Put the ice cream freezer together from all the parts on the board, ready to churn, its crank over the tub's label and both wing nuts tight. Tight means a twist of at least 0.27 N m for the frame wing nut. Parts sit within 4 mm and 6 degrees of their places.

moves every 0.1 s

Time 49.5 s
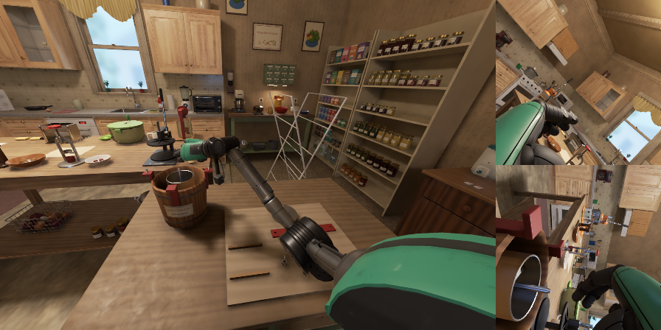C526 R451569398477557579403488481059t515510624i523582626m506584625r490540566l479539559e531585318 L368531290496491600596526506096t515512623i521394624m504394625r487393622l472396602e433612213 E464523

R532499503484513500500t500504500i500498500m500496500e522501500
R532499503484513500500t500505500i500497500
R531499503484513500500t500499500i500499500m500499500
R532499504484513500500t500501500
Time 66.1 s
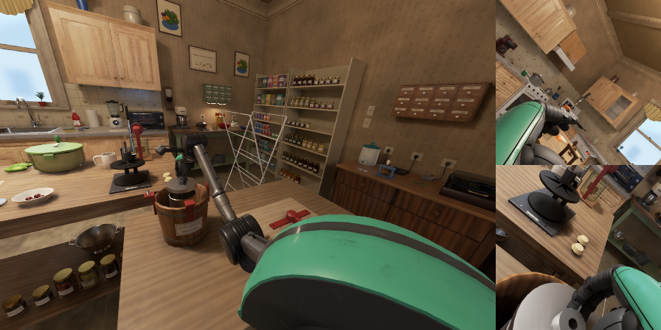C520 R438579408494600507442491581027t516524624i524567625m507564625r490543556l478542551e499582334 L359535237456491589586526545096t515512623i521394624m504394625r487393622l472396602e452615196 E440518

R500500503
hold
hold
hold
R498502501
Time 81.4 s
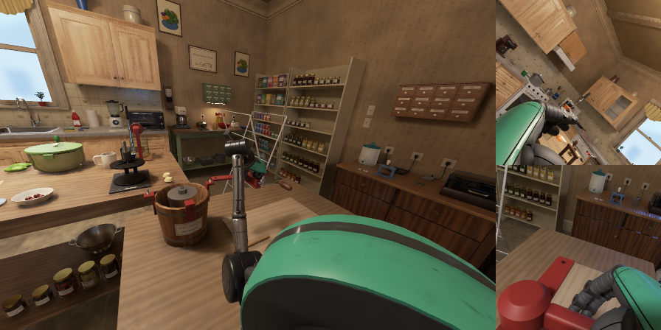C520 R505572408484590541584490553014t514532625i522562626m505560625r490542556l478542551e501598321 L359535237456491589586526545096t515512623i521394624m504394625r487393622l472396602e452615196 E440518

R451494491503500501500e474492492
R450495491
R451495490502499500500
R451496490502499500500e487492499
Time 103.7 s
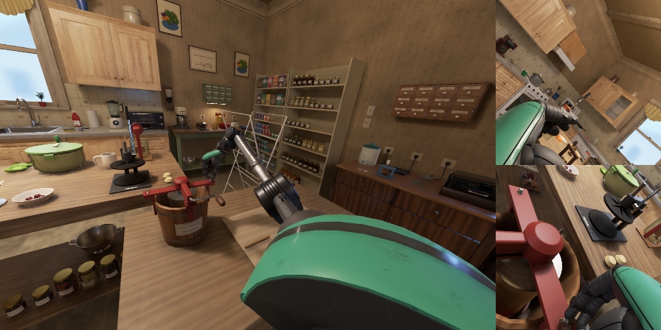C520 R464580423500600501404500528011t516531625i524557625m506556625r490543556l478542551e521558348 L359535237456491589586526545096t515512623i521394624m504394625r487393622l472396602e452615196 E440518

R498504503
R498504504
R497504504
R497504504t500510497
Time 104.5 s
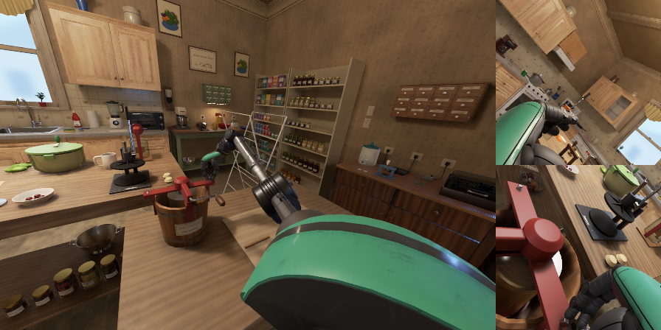C520 R463582424500600501404500528010t516531625i524557625m506556625r490543556l478542551e519558348 L359535237456491589586526545096t515512623i521394624m504394625r487393622l472396602e452615196 E440518

R498502503t500513497i498494498m500495497
Rm500495498
hold
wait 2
R498502503
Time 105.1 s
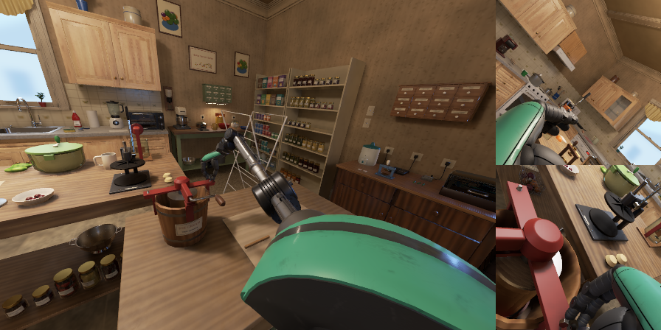C520 R463582424500600501404500528010t516531625i523557625m506556625r490543556l478542551e519558348 L359535237456491589586526545096t515512623i521394624m504394625r487393622l472396602e452615196 E440518

R498502504497509500500t499514496i499494498m500494497
R498502506492527499500t499513496
R498502506489543498500m500495498
R498502506490550499500i499495499
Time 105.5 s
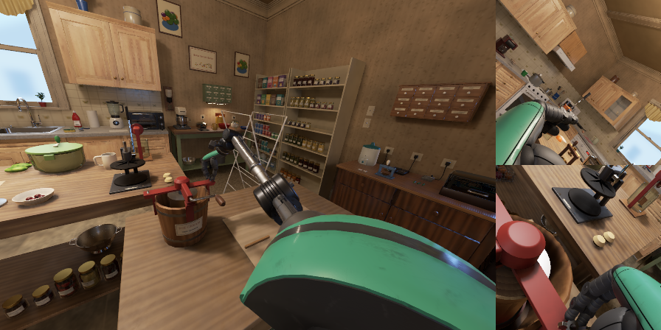C520 R463581424500600491418505557011t514530625i523556625m506556625r490543556l478542551e521559348 L359535237456491589586526545096t515512623i521394624m504394625r487393622l472396602e452615196 E440518

R499502505493552499500t501513497i499497499m500496498
R499502504497552498500t502514497
R499503503499552498500t503514497
R499502502501553502500
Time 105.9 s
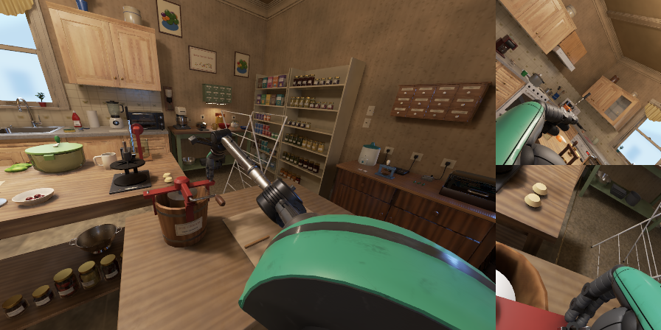C520 R464582425493599488478510597011t512529625i523555625m507555625r490543556l478542551e523562348 L359535237456491589586526545096t515512623i521394624m504394625r487393622l472396602e452615196 E440518

R500502502503552506500
R500502501505551510500
R500503500508551511500t506515497i500499500
R499503499511552511500e491505498
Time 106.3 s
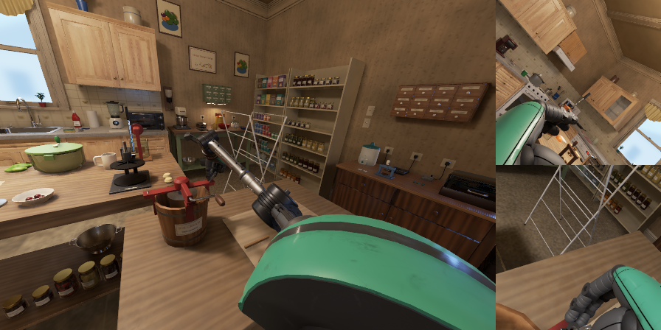C520 R464581425479598502540506592011t511529625i523555624m507556625r490543556l478542551e519566347 L359535237456491589586526545096t515512623i521394624m504394625r487393622l472396602e452615196 E440518

R497503499512552507500t508515496
R496504500510552503500
R495503501507543501500
R495502502504524499500
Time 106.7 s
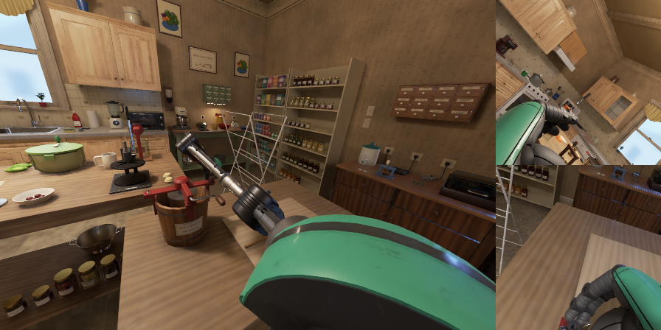C520 R464581424486593534593501538011t512531625i523556625m507558625r490543556l478542551e505565344 L359535237456491589586525545096t515512623i521394624m504394625r487393622l472396602e452615197 E440518

R497502503501508499500t508512497i499497499
R498502504
hold
hold
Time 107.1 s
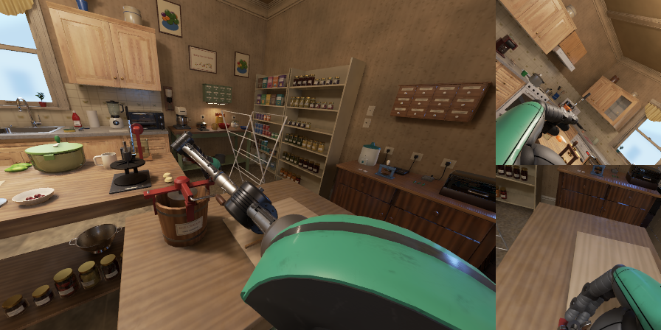C520 R464581424489593536595499531011t513531625i523556625m507558625r490543556l478542551e502564344 L359535237456491589586526545096t515512623i521394624m504394625r487393622l472396602e452615196 E440518

R498502504500498500500t503507499i500498499m499496499
R498502503500495500500t500501500i500499500m500499500
R499498504500486500500t500499500i500501500m500501500
R499494504498475500500t500499500i500502500m501502500
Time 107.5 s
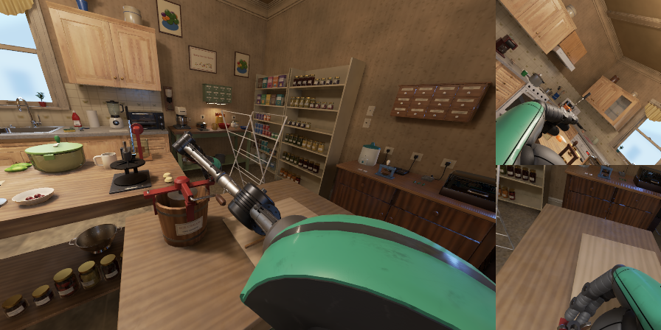C520 R464581424486593535592499539013t513530625i523557626m506559626r490543556l478542551e506565344 L359535237456491589586526545096t515512623i521394624m504394625r487393622l472396602e452615196 E440518

R498490505495461497500t500498500i500503500m500502500
R498489505492451492500t500498499i500503500m500502499e544493509
R497493504491446487500t501494499i500509500m500508499r500498502l500499501
R496497503491445483500t501490499i500514500m500513500r500499504l500499503
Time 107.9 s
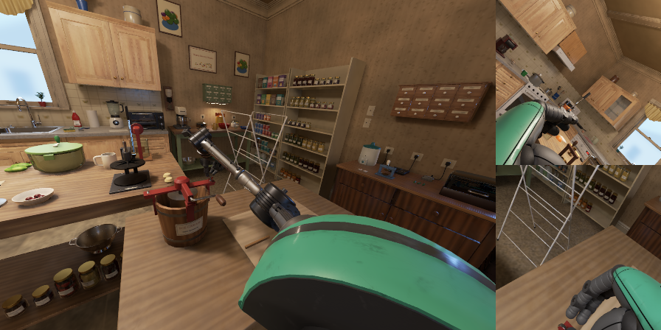C520 R464577425480597513551499586020t513527625i523561625m507563625r490542557l478541551e520565347 L359535237456491589586526545096t515512623i521394624m504394625r487393622l472396602e452615196 E440518

R495501502495445482500t501488500i500516500m500515500r500499503l500499503
R494502502498445484500t501492500r500499506l501498506
R496502501501444489500
R498501500502443493500t501499500r500499504l501499504
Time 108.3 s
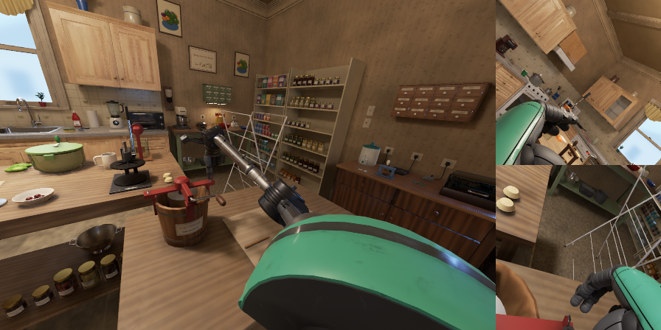C520 R463577424499600500474500597046t515516624i523577625m507578625r490540563l479539557e526562348 L359536237456491589586526545096t515512623i521394624m504394625r487393622l472396602e452615196 E440518

R499501500505443493500
R499501499508444492500r500500502l500500501
R499502498513445491500
R500503497516446492500
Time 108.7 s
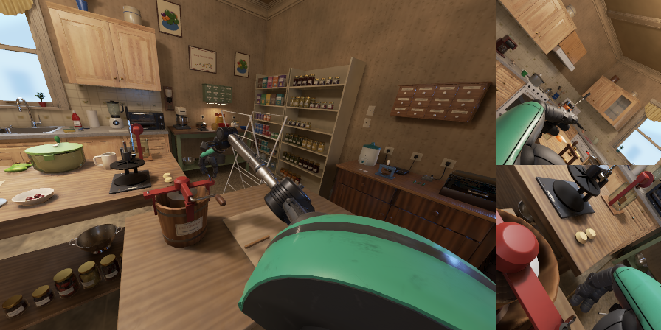C520 R463577424507599513413500549047t515516624i523577625m507578625r490540566l479539559e529561348 L359535237456491589586526545096t515512623i521394624m504394625r487393622l472396602e452615196 E440518

R502507498517446495500
R503510499515447499500
R503514501510457501500
R501515502505470501500
